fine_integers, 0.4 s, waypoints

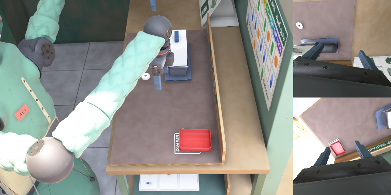R 703 114 262, 0 0 -100, 0 100 0, 78. L 534 619 238, 0 0 -100, 0 100 0, 110. Camera 1005 -724 1125, -27 62 -73, 95 31 -9
70327,11445,26151,68,-31386,31,7782,53379,61867,23818,20,-31398,16,11000

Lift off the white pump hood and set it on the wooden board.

69769,25649,27273,1567,-31407,-36,7800,53422,61970,23727,11,-31409,13,11000
